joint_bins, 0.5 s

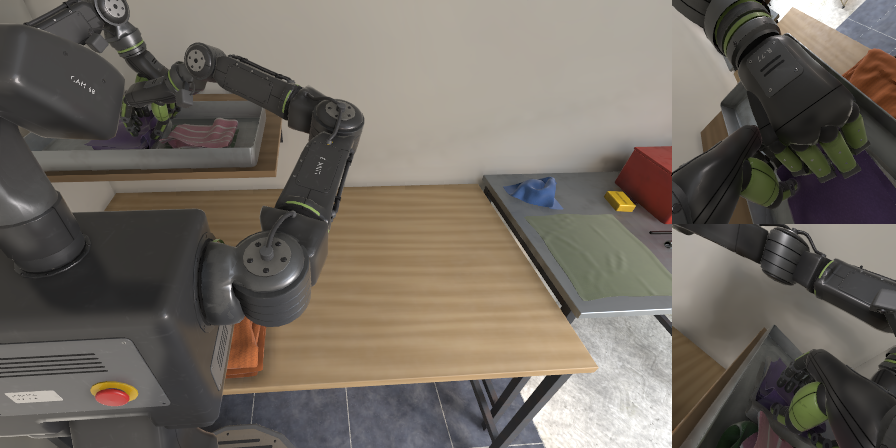R joints 101 22 -81 83 122 -50 -38, 496 89 416, 14 36 -92, -4 93 35, 22, tips 15 28 124, 21 65 125, 4 65 125, -13 66 121, -28 67 109. L joints 115 10 -98 42 120 -92 -56, 583 92 419, 8 36 -93, -3 93 36, 22, tips 15 -28 125, 21 -65 126, 4 -65 126, -13 -65 121, -28 -67 109. Torso joints 471. Base. Camera -264 -274 777, 76 -6 -65, -7 -100 1

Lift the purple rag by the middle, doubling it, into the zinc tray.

135 127 126 126 127 120 133 95 128 123 128 128 134 128 128 133 128 128 133 128 128 134 128 129 128 132 125 130 128 127 94 128 133 128 128 122 128 128 123 128 128 123 128 128 123 128 128 128 128 128
